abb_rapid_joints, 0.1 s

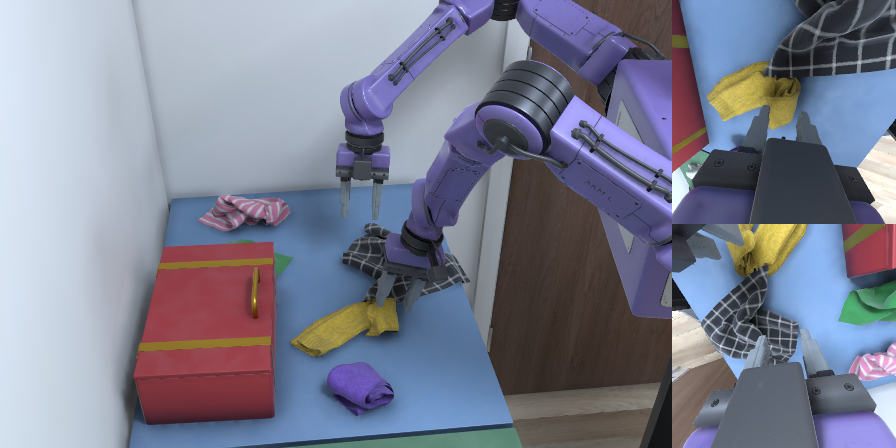R joints 122 37 44 98 -42 -64 -34, 531 -175 137, 4 18 -98, 100 4 5, 46. L joints 125 -13 39 100 -62 -43 26, 457 -22 56, 28 5 -96, -94 -16 -29, 40. Torso joints 739. Base. Camera 435 950 890, 10 -82 -57, -99 -11 -2
T_ROB_R: MoveAbsJ [121.6,37.3,43.5,98.0,-42.1,-64.0,-34.1], vmax, fine, tool0;
T_ROB_R: g_MoveTo 45.5;
T_ROB_L: MoveAbsJ [124.9,-12.9,38.5,100.4,-61.9,-42.8,25.8], vmax, fine, tool0;
T_ROB_L: g_MoveTo 40.1;
Set_torso [738.8];
Set_base [0.0,0.0,0.0];

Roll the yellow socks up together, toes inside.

T_ROB_R: MoveAbsJ [121.7,37.4,43.5,98.1,-42.1,-64.0,-34.0], vmax, fine, tool0;
T_ROB_L: MoveAbsJ [121.3,-12.7,38.3,99.4,-67.0,-43.6,30.2], vmax, fine, tool0;
